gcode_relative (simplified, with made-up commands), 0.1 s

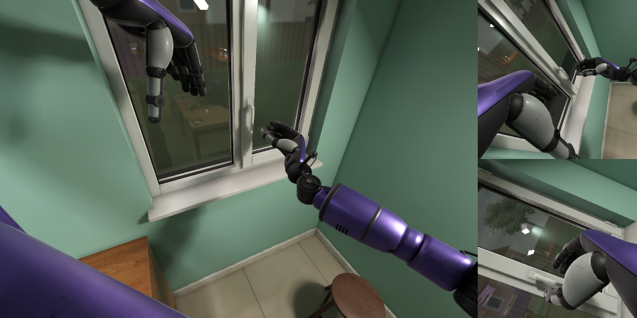R 922 199 1416, 34 91 26, 94 -32 -10, 56, tips 27 41 217, 37 123 219, 7 123 219, -22 124 213, -48 128 191. L 552 369 1651, 0 0 -100, -100 0 0, 168, tips 26 19 216, 37 -182 218, 7 -183 219, -22 -184 213, -49 -181 180. Camera 118 32 1836, 75 29 -59, 36 -93 -1

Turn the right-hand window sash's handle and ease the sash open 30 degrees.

T1 G91 G1 X5.5 Y10.1 Z-5.4 A-1.3 B-0.5 C-1.9 S55.8
